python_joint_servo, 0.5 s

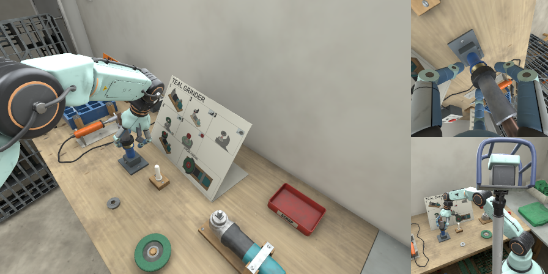R joints -24 46 65 23 67 -112, 504 340 129, -23 35 -91, -52 75 42, 65, tips 0 -40 147, 35 20 147, -36 20 147. Torso joints 249. Base. Camera 277 -270 664, 54 53 -66, 71 -70 1
arm.servo_j([-0.410, 0.809, 1.139, 0.398, 1.162, -1.947])
arm.gripper.move(0.065)
arm.move_thumb(0.000, -0.040, 0.147)
arm.move_index(0.035, 0.020, 0.147)
arm.move_middle(-0.036, 0.020, 0.147)
torso.move(0.249)
base.move(0.000, 0.000, 0.000)

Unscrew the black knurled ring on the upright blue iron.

arm.servo_j([-0.457, 0.568, 1.630, 0.488, 0.553, -1.231])
arm.move_index(0.035, 0.021, 0.147)
